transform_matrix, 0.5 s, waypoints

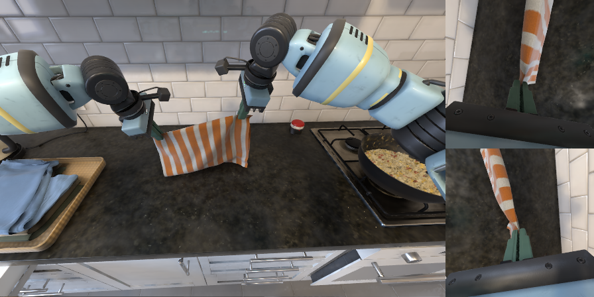R 570 -57 1165, 33 18 -93, 93 10 35, 2. L 545 197 1105, 36 -16 -92, -93 -9 -35, 3. Base. Head 0 42. Camera 142 0 1411, 74 0 -67, 0 -100 0
right matrix: -0.153 0.930 0.335 0.570 0.979 0.097 0.178 -0.057 0.133 0.355 -0.925 1.165; gripper: 0.002
left matrix: 0.024 -0.932 0.362 0.545 -0.983 -0.088 -0.161 0.197 0.182 -0.352 -0.918 1.105; gripper: 0.003
base: 0.000 0.000 0.000
head: 0.001 0.732

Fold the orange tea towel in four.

right matrix: -0.095 0.934 0.345 0.561 0.987 0.042 0.157 -0.056 0.132 0.356 -0.925 1.167; gripper: 0.000
left matrix: -0.031 -0.933 0.359 0.551 -0.984 -0.035 -0.174 0.198 0.175 -0.358 -0.917 1.107; gripper: 0.000
